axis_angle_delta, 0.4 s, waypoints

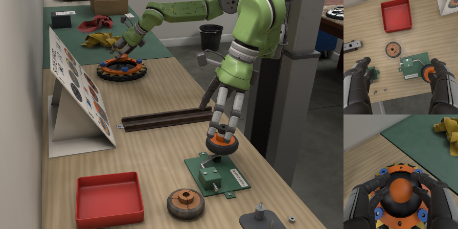R 477 -319 911, 51 -46 -73, -68 -74 0, 44, tips 18 -30 146, 18 30 146, -18 33 147, -18 -33 147. L 399 527 1030, 32 -1 -95, -26 -96 -8, 126, tips 18 74 147, 18 -74 147, -18 -74 147, -18 74 147. Base. Camera 706 1192 1438, -26 -84 -48, -96 29 1

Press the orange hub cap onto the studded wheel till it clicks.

right position: 0.1 0.0 -0.7; gripper: 4.3; thumb: 0.0 0.0 0.0; index: 0.0 0.0 0.0; middle: 0.0 -2.9 -0.8; ring: 0.0 2.8 -0.8
left position: 0.0 0.0 0.0
base: 0.0 0.0 0.0
